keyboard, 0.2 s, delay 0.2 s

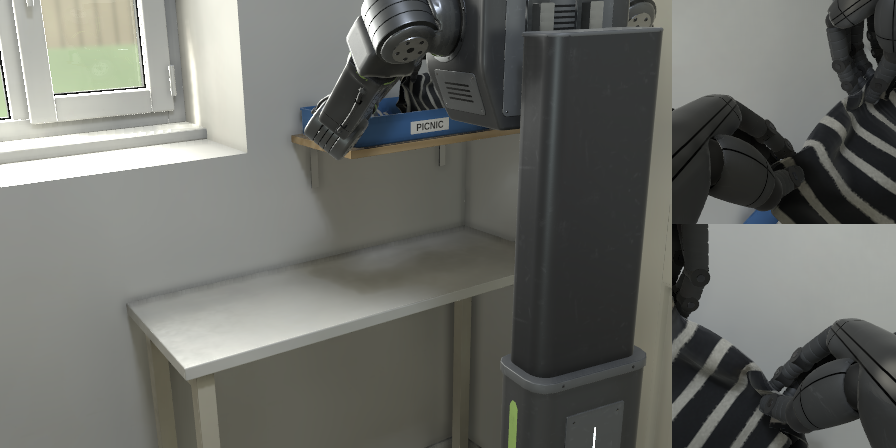R 264 162 1778, -42 82 39, -49 -57 66, 1, tips 16 34 104, 18 48 106, 3 47 105, -10 45 102, -23 42 92. L 173 162 1721, 5 82 57, 3 57 -82, 0, tips 16 -38 102, 18 -50 105, 3 -48 105, -11 -44 102, -23 -46 92. Base. Camera 1420, -1 29 96, 100 3 0

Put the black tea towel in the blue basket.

R> a5 f6 w8 k1 l1 x1 L> a5 f7 w8 k2
